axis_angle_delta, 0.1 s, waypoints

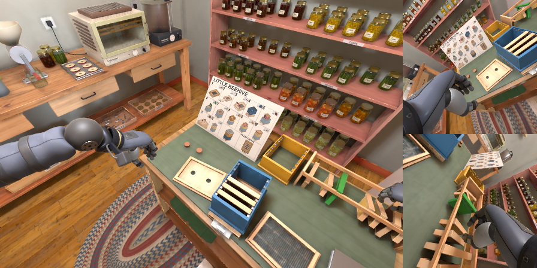R 318 -675 965, 15 -23 -96, 86 52 1, 10, tips 15 30 125, 15 65 126, 7 44 74, -10 40 66, -21 39 59. L 501 128 1099, 0 0 -100, -71 71 0, 24, tips 15 -27 124, 21 -66 125, 4 -66 125, -12 -67 122, -28 -68 109. Base. Camera 130 -9 1586, 69 -8 -72, -12 -99 0

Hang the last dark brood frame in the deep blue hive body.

right position: -1.6 -5.7 -2.6; rotation: -0.07 0.01 1.00 9.0; gripper: 1.0; thumb: 0.0 0.0 0.0; index: -0.1 0.0 -0.1; middle: -0.1 0.0 0.0; ring: 0.0 0.1 -0.1; little: -0.1 0.0 0.0
left position: 0.0 0.0 0.0; rotation: -0.20 -0.97 -0.13 0.7; gripper: 2.3; thumb: 0.0 0.0 0.0; ring: 0.0 0.0 0.0; little: 0.0 0.0 0.0
base: 0.0 0.0 0.0
